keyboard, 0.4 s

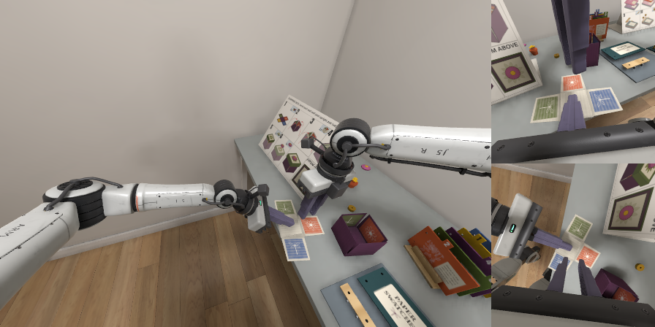R 184 428 274, -8 100 0, 92 7 38, 26. L 147 510 288, 79 62 3, 4 0 -100, 0. Base. Camera 1314, 0 65 76, 100 0 0

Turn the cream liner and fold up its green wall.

R> d2 r10 s4 k1 e17 l3 L> a3 r10
